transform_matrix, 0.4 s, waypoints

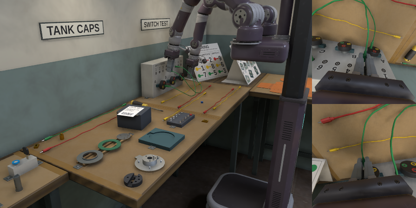R 501 -185 77, 17 0 -99, 0 100 0, 10. L 533 34 160, 18 1 -98, -1 100 0, 9. Base. Camera -230 1371 468, 51 -79 -32, -84 -54 -2
right matrix: -0.985 -0.002 0.170 0.501 -0.002 1.000 -0.001 -0.185 -0.170 -0.001 -0.985 0.077; gripper: 0.010
left matrix: -0.983 -0.011 0.181 0.533 -0.010 1.000 0.006 0.034 -0.181 0.004 -0.984 0.160; gripper: 0.009
base: 0.000 0.000 0.000

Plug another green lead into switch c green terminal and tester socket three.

right matrix: -0.985 -0.009 0.172 0.502 -0.009 1.000 0.000 -0.186 -0.172 -0.001 -0.985 0.073; gripper: 0.000
left matrix: -0.984 -0.004 0.180 0.534 -0.003 1.000 0.006 0.033 -0.180 0.006 -0.984 0.157; gripper: 0.000
